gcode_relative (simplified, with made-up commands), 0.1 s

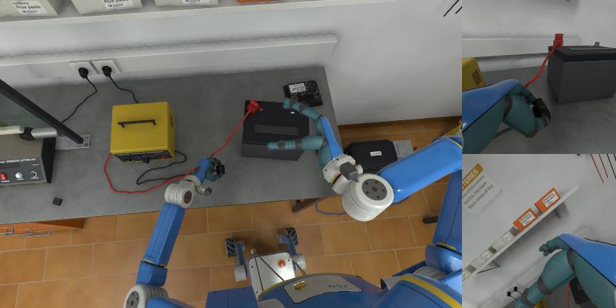R 489 50 574, 49 85 -18, 85 -52 -13, 96, tips 15 -12 123, 21 106 124, 4 106 125. L 537 196 86, -4 -65 -76, -100 6 0, 10, tips 16 -35 122, 14 -74 125, 7 -45 63. Base. Camera 262 197 1116, 31 -5 -95, -16 -99 0

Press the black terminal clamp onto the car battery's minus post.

T2 G91 G1 X-1.2 Y-3.1 Z22.8 A0.0 B0.0 C0.6 S0.0
